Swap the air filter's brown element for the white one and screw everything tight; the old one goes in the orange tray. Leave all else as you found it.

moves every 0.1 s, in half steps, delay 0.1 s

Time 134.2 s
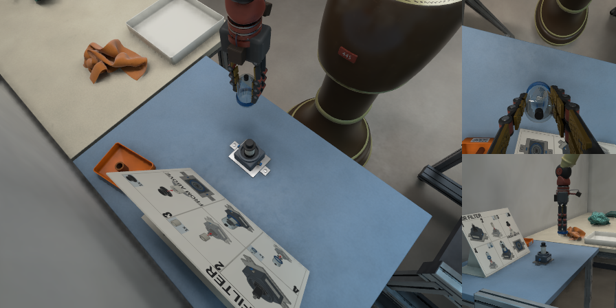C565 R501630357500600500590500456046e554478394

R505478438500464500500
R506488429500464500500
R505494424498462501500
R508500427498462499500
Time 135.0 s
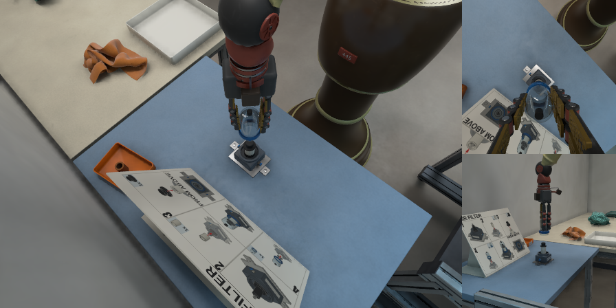C565 R502629331500600501600500506046e555483381

R500520500
hold
hold
hold
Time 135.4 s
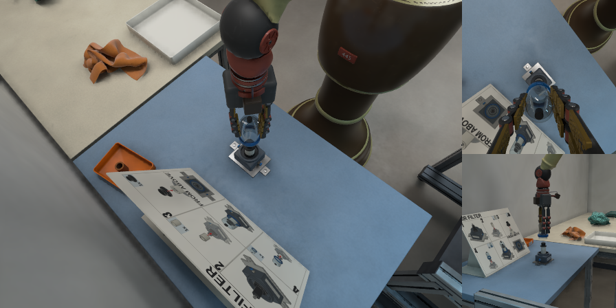C565 R502633330500600500599500512046e554486379

hold
hold
R499496504
R499496504
R499496504
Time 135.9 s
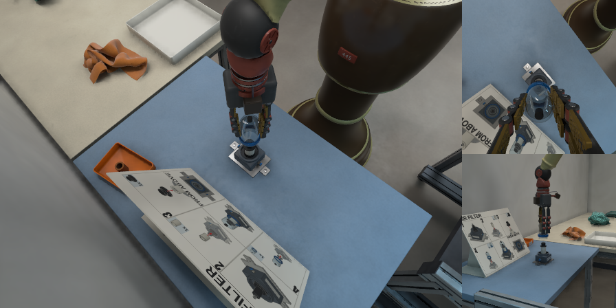C565 R502633331500600500599500512046e554486379

hold
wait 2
R501516502
R501536502
R503548503
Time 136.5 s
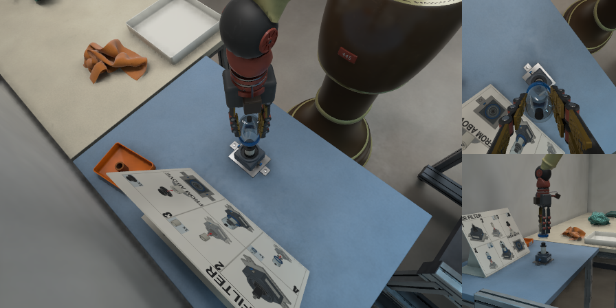C565 R502634331500600500599500512046e553486379

R501546502
R501548504
R499546504
R501544504
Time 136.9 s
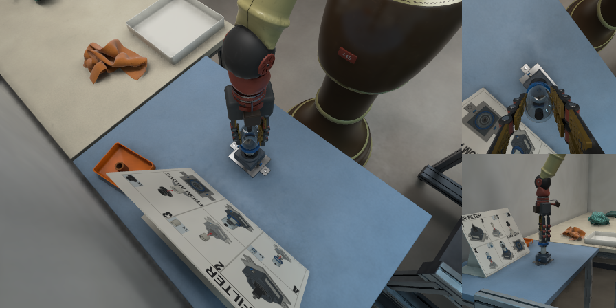C565 R502645331500600501599500512046e549493375

R501538502
R501522502
R501504502
R501498502
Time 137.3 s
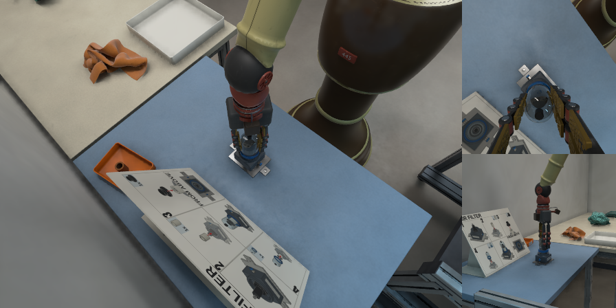C565 R502654331500600500599500512046e547499373

hold
R501498502500502500500
R501498502500514500500
R501498502500532500500
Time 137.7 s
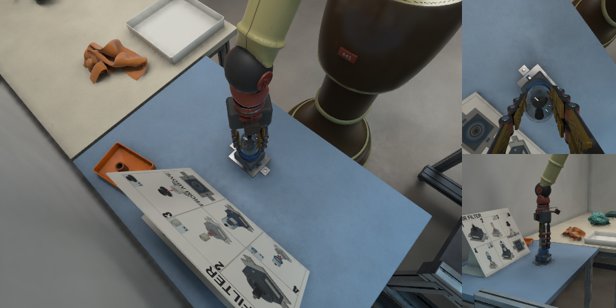C565 R502654331500600500599500511046e547499373

R501498502500552500500
R501498502500570500500
R501498502500586500500
R501498502500598500500
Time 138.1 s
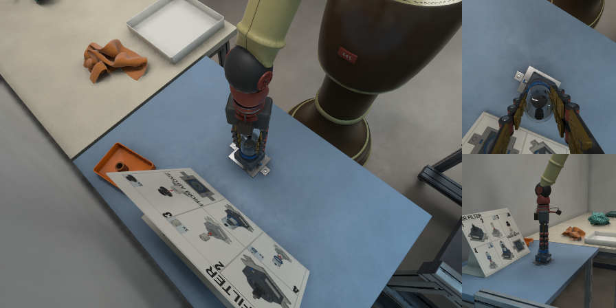C565 R502654331500600500595500469046e547499373

R501498502500602500500
R501498502500604500500
R501498502500604500500
R501498502502604499500
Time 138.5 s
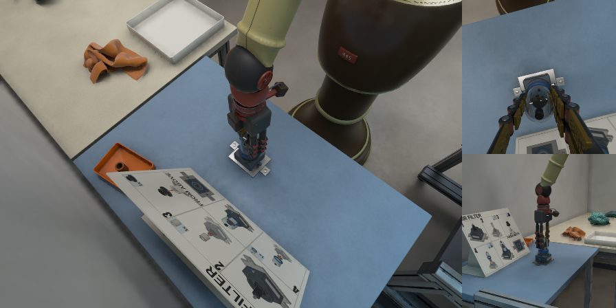C565 R502654331500600500549500413046e547499373

R501498502502604499500
R499498502502604499500
R499498502502604501500
R499498502502604501500
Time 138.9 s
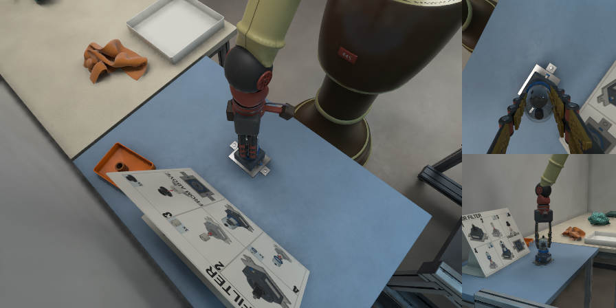C565 R502654331500600500475500403046e547499373

R499498502502604499500
R499498504500604500500
R499498504502604499500
R501496504502604499500
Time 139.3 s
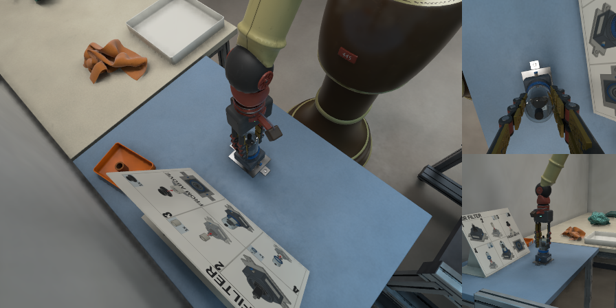C565 R502654331500600500415500447046e547499373

R501496504502604499500
R501494504500604500500
R501494504500604500500
R501492504500596500500
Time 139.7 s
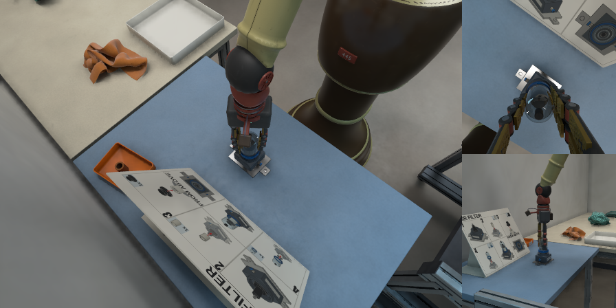C565 R502654331500600500402500520046e547499373

R501492504500562500500
hold
hold
hold
